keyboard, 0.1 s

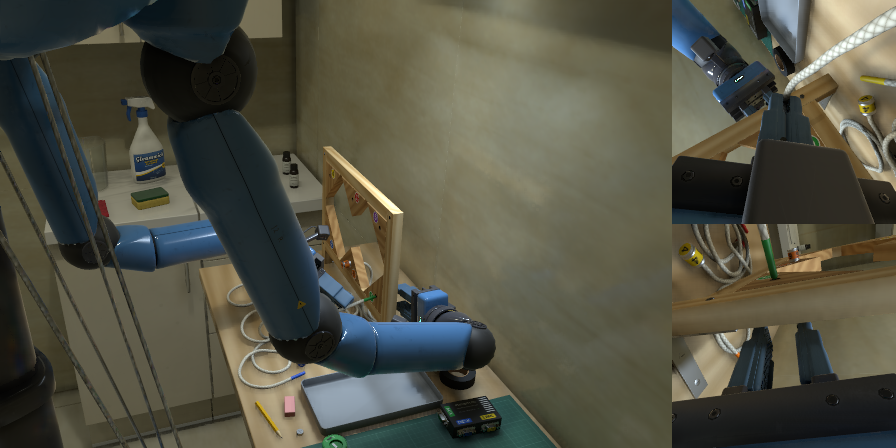R 141 637 1006, -41 17 90, -5 -99 16, 25. L 30 633 984, 76 42 -49, -3 79 61, 5. Base. Camera 731, 1 43 90, 100 -2 0

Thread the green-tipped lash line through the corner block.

R> a1 w1 L> d2 w1 x5
